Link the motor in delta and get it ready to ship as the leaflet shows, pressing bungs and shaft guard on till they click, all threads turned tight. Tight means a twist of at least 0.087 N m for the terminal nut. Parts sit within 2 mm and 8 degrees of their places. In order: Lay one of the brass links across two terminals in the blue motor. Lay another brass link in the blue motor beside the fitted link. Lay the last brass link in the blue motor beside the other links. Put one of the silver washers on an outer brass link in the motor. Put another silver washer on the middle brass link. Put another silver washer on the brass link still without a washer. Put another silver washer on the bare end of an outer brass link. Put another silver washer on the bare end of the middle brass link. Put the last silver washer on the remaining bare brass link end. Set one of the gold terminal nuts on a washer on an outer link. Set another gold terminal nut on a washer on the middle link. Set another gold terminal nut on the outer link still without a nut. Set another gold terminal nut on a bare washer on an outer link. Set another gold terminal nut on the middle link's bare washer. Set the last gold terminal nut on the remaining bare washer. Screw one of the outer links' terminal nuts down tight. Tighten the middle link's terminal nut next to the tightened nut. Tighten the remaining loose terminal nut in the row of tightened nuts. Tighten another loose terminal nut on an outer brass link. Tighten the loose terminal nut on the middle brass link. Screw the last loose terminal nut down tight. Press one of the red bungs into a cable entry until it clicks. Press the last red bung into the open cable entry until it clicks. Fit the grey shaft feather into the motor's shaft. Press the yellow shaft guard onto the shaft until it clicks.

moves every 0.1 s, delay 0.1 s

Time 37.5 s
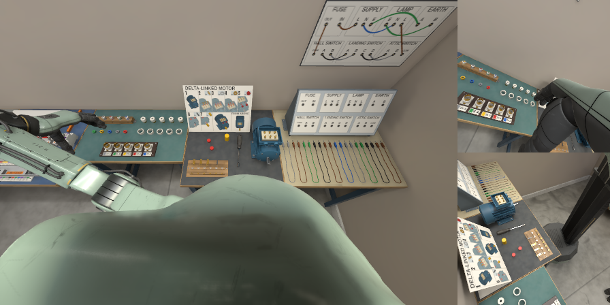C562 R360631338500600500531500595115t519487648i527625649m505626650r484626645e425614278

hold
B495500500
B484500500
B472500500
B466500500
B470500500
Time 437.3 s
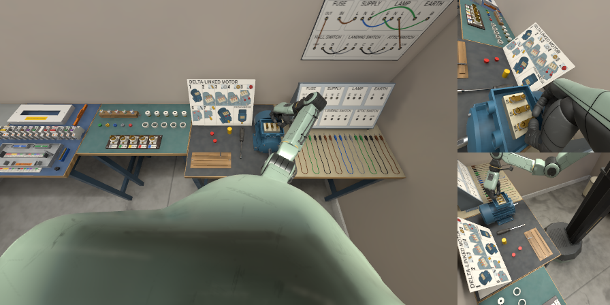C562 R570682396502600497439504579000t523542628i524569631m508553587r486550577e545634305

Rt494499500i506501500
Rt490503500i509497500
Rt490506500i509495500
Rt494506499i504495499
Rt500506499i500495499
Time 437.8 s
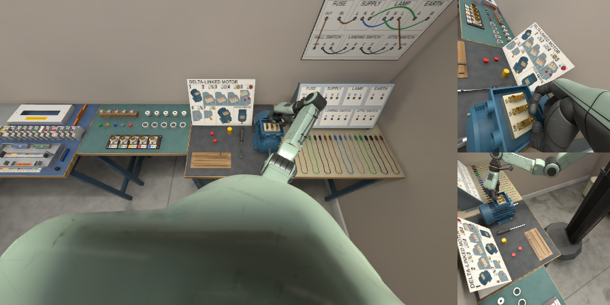C562 R571682396503600498439504579000t512543628i534567631m508553587r486550577e545634305

Rt504506499i497494499
Rt505506499i496494499
Rt505503499i497496499
hold
Rt506502499i497497498
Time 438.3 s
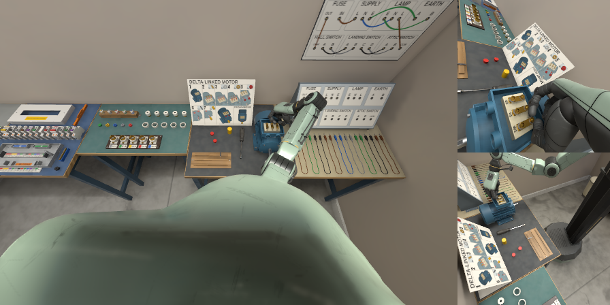C562 R571681396502600497439504579000t513548628i532564631m508553587r486550577e545634305

Rt507501499i496498498
Rt507501499i495498498
Rt509501499
Ri497497498
Rt509502498
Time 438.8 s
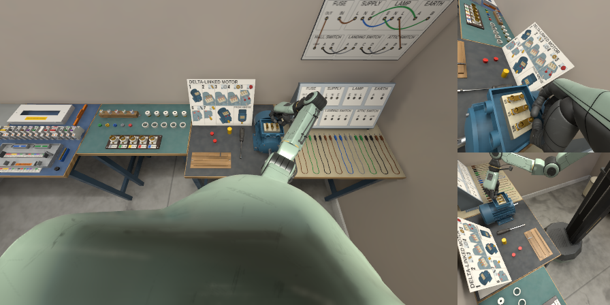C562 R571681396503600497439504579000t516546628i527565631m508553587r486550577e545634305

hold
Rt506496500i498503500
Rt506494500i499506500
Rt503495500i500506500
Rt496497500i504503500
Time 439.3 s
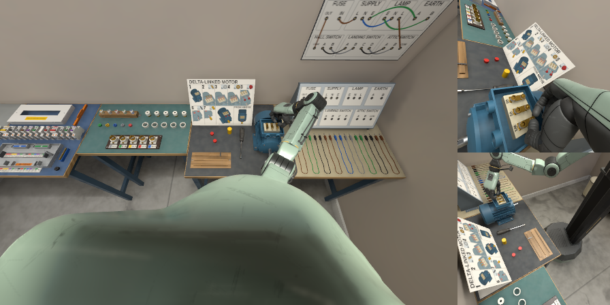C562 R570682396502600497439504579001t523541628i524570631m508553587r486550577e545634305

Rt490502500i508498500
Rt489505500i510495500
Rt492506500i506495500
Rt498506500i502495500
Rt503506499i498495499
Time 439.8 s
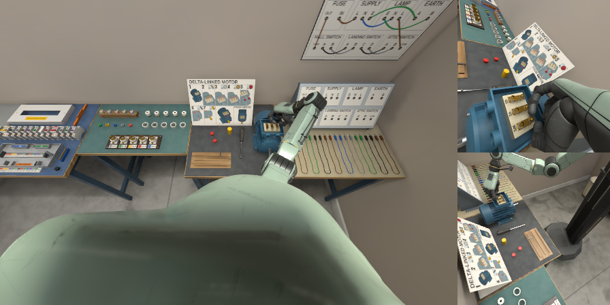C562 R571682396502600497439504579000t511544628i534566630m508553587r486550577e545634305

Rt505506499i496494499
Rt505504499
Ri497497499
Rt506502499
Rt507502498i497497498
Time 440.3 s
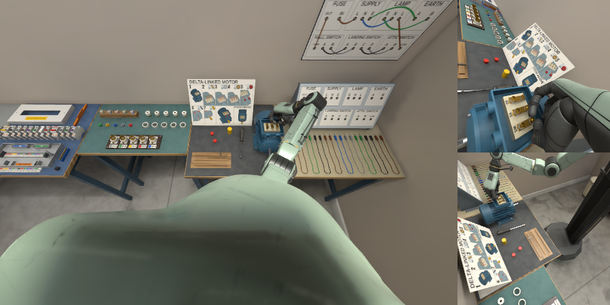C562 R570681396502600497439504579000t512548628i532564631m508553587r486550577e545634305

Rt508502498i496498498
Rt509502498i496498498
Rt509503498i496497498
Rt508504498i497496498
Rt507504498
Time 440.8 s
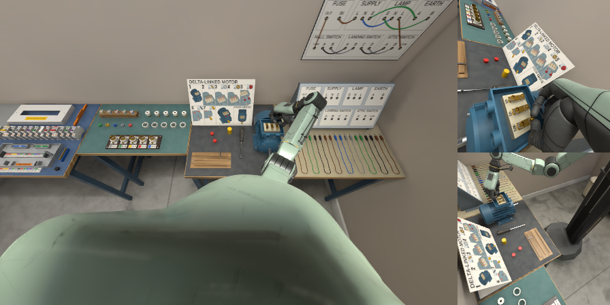C562 R571682396503600497439504579000t518544629i527567631m508553587r486550577e545634305

Rt505499499i498501499
Rt503496499i499504499
Rt501495499i500505499
R500499500t497496500i503504500
Rt492500500i507500500
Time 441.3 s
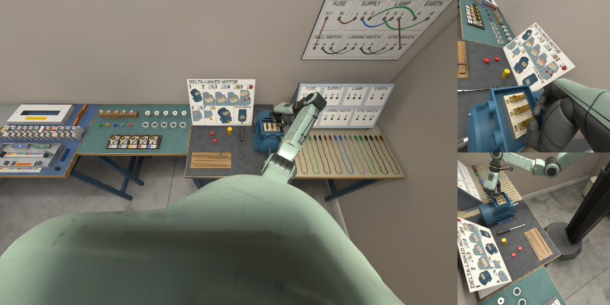C562 R570682396502600497439504579003t523540628i525571630m508553587r486550577e545634305

Rt489504500i509496500
R500500500t490506500i508495500
Rt495506500i503495500
Rt501506500i499495500
Rt505507499i496494499
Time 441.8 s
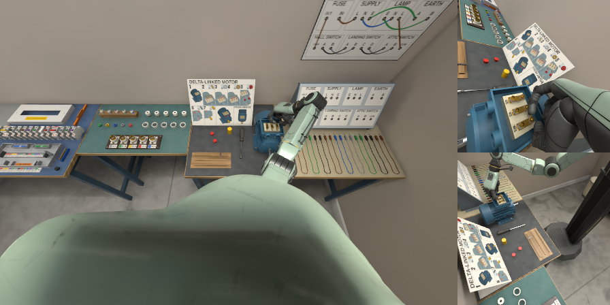C562 R571681396502600497439504579000t511545628i535566630m508553587r486550577e545634305

Rt506505499
Rt505503499
Ri497497499
Rt506502498i497497498
Rt507502498i496497498
Rt508502497i496497497
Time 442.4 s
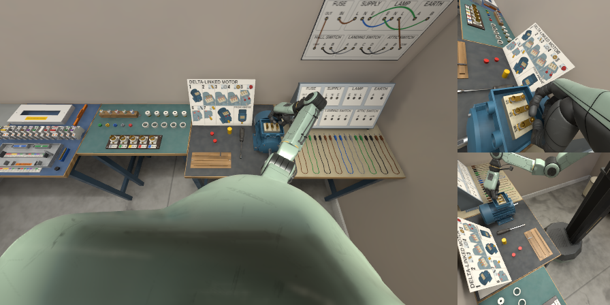C562 R570681396502600497439504579000t514547629i531565632m508553587r486550577e545634305

Rt508503497i496497497
Rt508504497i497496497
Rt507504498
Rt505500500i499500500
Rt502498499i499503499
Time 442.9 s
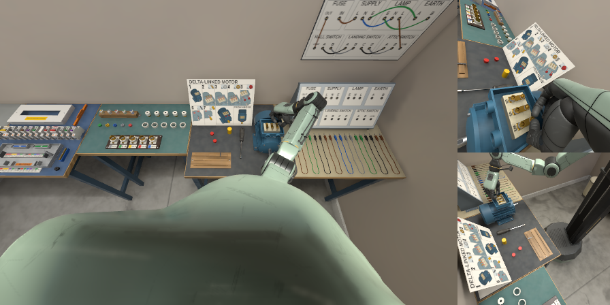C562 R570682396502600497439504579000t521543629i525567631m508553587r486550577e545634305

Rt501495499i499505499
Rt499496500i501504500
Rt494498500i505501500
Rt490502500i509497500
Rt489505500i509495500
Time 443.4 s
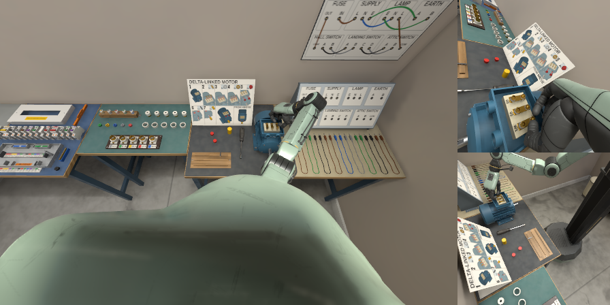C562 R570682396502600497439504579004t521540628i526572631m508553587r486550577e545634305

Rt493506500i505495500
Rt499506500i501495500
Rt504507499i497494499
Rt506506499i496494499
Rt505503499
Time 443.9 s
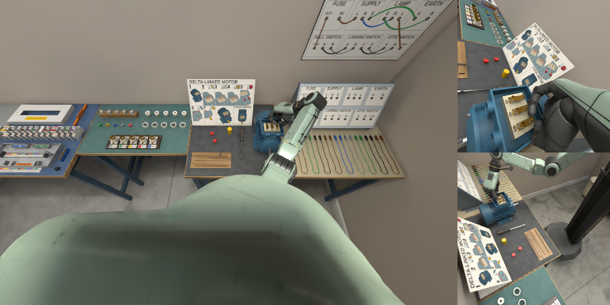C562 R570681396502600497439504579000t512547628i533564630m508553587r486550577e545634305

Rt505502499i497497499
Rt506502499
Rt507501499i497498498
Rt508501498i496498497
Rt509501498i496498497
